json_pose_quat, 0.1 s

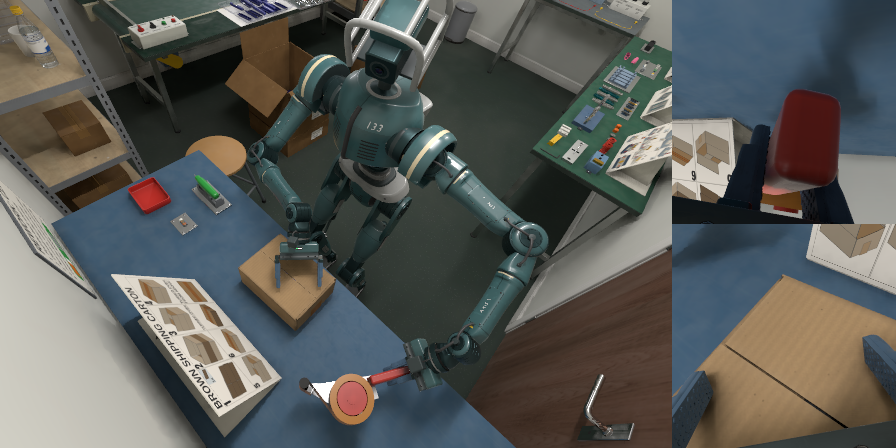R 475 165 119, 51 60 -62, 77 -64 0, 110. L 468 521 119, 61 -35 -71, 50 87 1, 22. Base. Camera 748 452 1019, -46 -33 -82, -71 70 11
{"right": {"position": [0.475, 0.165, 0.119], "rotation": [0.185, -0.814, -0.381, -0.397], "gripper": 0.110}, "left": {"position": [0.468, 0.521, 0.119], "rotation": [0.369, 0.240, 0.893, -0.095], "gripper": 0.022}, "base": [0.000, 0.000, 0.000]}

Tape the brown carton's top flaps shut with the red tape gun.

{"right": {"position": [0.475, 0.163, 0.105], "rotation": [0.176, -0.822, -0.382, -0.383]}, "left": {"position": [0.479, 0.501, 0.166], "rotation": [0.379, 0.317, 0.860, -0.127], "gripper": 0.000}}
